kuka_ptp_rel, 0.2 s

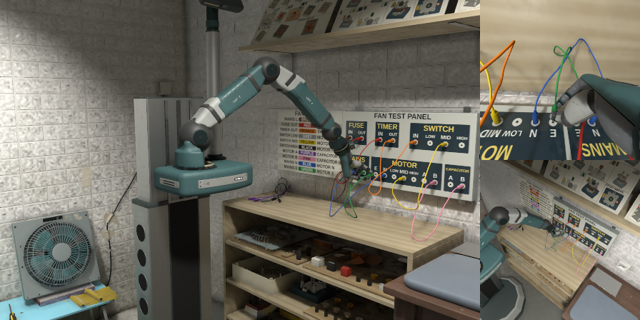R joints -71 44 91 10 -157, 309 650 162, 52 79 -33, -38 -14 -92, 2, tips 15 34 124, 16 57 125, 6 45 64. Torso joints 660. Base. Camera 1241 -838 457, -75 65 -14, 66 75 -1

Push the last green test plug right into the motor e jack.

PTP_REL {A1 -0.08, A2 0.22, A3 -0.34, A4 0.21, A5 -1.65}
GRIP(0.0)
